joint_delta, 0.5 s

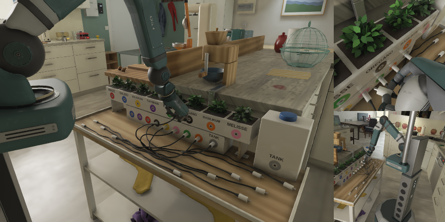R joints -13 43 122 -11 71, 531 151 127, 4 60 -80, 65 -62 -43, 2, tips 18 34 107, 18 57 110, 7 45 62. Torso joints 664. Base. Camera 143 -571 504, 40 83 -39, 90 -44 -1

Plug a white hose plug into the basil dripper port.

R629555377628538498t504527478i508471473m500500501
